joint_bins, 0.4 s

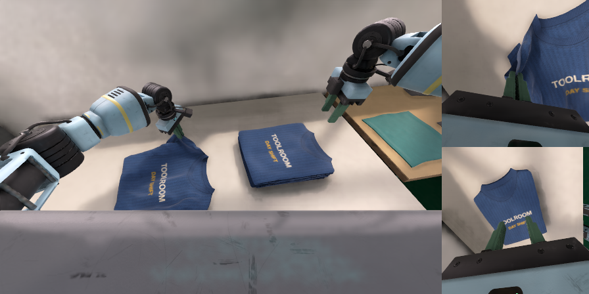R joints 105 52 -95 87 -86 90 125, 505 -341 1075, 0 0 -100, -100 0 0, 43. L joints 76 25 -76 63 -105 76 101, 576 172 895, 7 -16 -98, -91 41 -13, 4. Torso joints 514. Base. Head 0 52. Camera 92 0 1432, 62 0 -79, 0 -100 0

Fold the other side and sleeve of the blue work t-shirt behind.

128 128 128 128 128 128 128 99 136 137 126 142 134 139 80 6 128 128 128 128 128 128
